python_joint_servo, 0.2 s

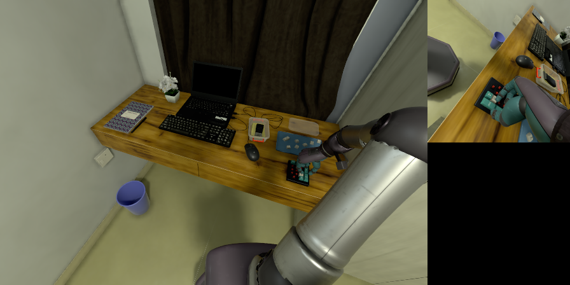R joints 45 39 9 91 19 59 -119, 448 -241 46, -8 -22 -97, 33 92 -23, 9, tips 15 28 124, 16 61 124, 6 43 73, -9 40 65, -21 39 59. Torso joints 559. Base. Camera 20 155 694, 68 1 -73, 1 -100 0
arm.servo_j([0.793, 0.682, 0.164, 1.587, 0.335, 1.036, -2.082])
arm.gripper.move(0.009)
arm.move_thumb(0.015, 0.028, 0.124)
arm.move_index(0.016, 0.061, 0.124)
arm.move_middle(0.006, 0.043, 0.073)
arm.move_ring(-0.009, 0.040, 0.065)
arm.move_little(-0.021, 0.039, 0.059)
torso.move(0.559)
base.move(0.000, 0.000, 0.000)

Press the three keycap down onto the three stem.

arm.servo_j([0.790, 0.685, 0.158, 1.591, 0.325, 1.027, -2.080])
arm.gripper.move(0.014)
arm.move_index(0.014, 0.071, 0.127)
arm.move_middle(0.006, 0.044, 0.074)
arm.move_ring(-0.010, 0.040, 0.065)
